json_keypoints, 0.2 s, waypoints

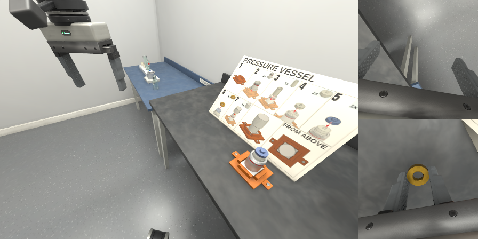R 256 -384 108, 0 0 -100, 98 20 0, 31. L 379 260 267, 0 0 -100, 0 100 0, 110. Base. Camera 124 14 395, 75 12 -65, 16 -99 0
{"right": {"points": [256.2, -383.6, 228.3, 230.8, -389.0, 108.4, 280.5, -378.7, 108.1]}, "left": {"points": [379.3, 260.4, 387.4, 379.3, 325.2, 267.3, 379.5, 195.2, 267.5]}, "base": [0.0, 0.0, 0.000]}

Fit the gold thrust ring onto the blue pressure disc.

{"right": {"points": [289.3, -338.1, 238.3, 278.7, -340.2, 118.3, 298.6, -335.8, 118.2]}, "left": {"points": [379.2, 260.6, 387.0, 379.1, 325.4, 266.9, 379.3, 195.4, 267.2]}}
